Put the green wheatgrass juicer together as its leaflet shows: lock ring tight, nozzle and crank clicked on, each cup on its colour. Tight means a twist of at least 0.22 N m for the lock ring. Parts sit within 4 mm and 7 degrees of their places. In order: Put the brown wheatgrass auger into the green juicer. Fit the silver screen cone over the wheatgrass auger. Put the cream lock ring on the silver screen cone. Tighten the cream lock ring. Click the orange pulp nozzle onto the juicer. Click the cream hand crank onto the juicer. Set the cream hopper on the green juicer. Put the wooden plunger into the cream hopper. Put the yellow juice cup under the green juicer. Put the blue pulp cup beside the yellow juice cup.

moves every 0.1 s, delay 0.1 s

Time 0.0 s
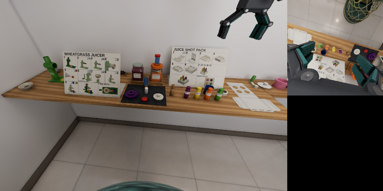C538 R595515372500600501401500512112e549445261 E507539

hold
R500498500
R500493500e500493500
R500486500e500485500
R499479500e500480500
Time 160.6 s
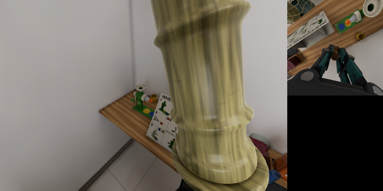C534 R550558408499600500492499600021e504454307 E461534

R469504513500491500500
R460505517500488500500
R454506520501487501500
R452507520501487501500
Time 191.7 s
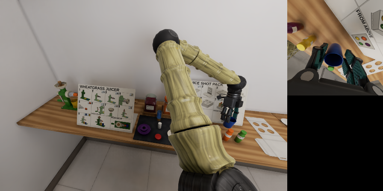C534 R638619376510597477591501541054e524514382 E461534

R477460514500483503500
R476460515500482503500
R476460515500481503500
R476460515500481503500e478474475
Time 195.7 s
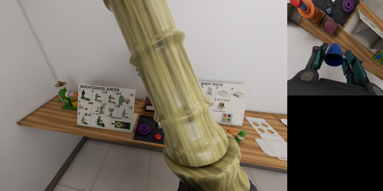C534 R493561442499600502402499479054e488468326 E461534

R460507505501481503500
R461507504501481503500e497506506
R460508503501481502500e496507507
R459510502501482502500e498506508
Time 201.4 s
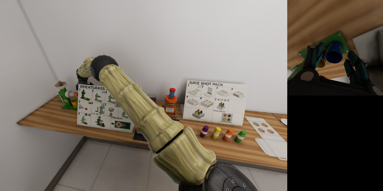C534 R372628440478597486557501418070e459534362 E461534

R515459506
R517455507
R520454507
R521454507
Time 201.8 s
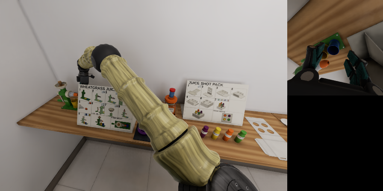C534 R378610443478596486557501418070e464523361 E461534

R520454507
R519454508
R519455508
R519458507
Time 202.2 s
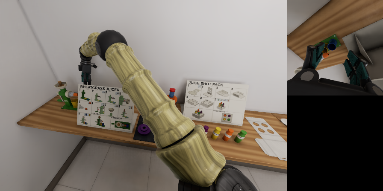C534 R387589446478596486557501418070e472512360 E461534

R517462506
R512471504
R507482503
R504491502
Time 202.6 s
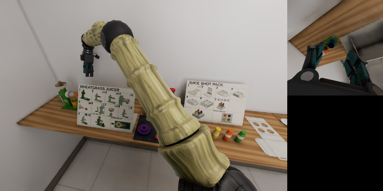C534 R394573449478596486557501418070e477506360 E461534

hold
hold
hold
R499499499
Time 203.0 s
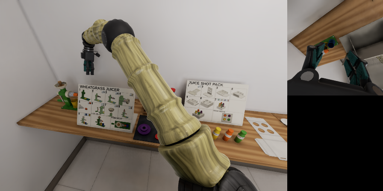C534 R396570449478597486557501418070e478505360 E461534

hold
hold
hold
hold
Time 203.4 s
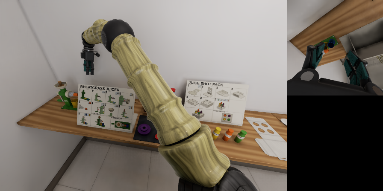C534 R395570449478597486557501418070e478505360 E461534

hold
hold
hold
hold
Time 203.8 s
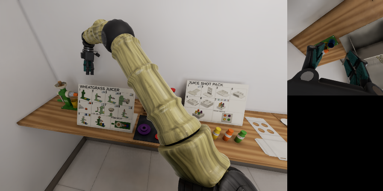C534 R395570449478597486557501418070e478505360 E461534

done
